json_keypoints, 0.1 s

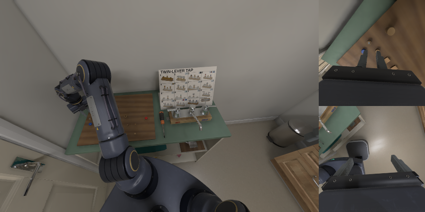R 331 -349 1287, 0 0 -100, 0 -100 0, 110. L 226 661 951, 0 -1 -100, 96 -29 0, 24. Base. Head 25 52. Camera 40 33 1583, 56 26 -78, 43 -90 0
{"right": {"points": [331.5, -349.5, 1406.8, 331.4, -284.3, 1287.0, 331.2, -414.3, 1286.7]}, "left": {"points": [225.8, 661.2, 1071.3, 247.1, 654.1, 951.4, 204.8, 667.1, 951.3]}, "base": [0.0, 0.0, 0.000], "head": [0.442, 0.901]}

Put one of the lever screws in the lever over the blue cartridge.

{"right": {"points": [331.2, -348.8, 1407.1, 331.3, -283.6, 1287.2, 331.1, -413.6, 1287.0]}, "left": {"points": [217.0, 676.1, 1047.1, 238.8, 669.4, 927.2, 196.6, 682.9, 926.9]}}
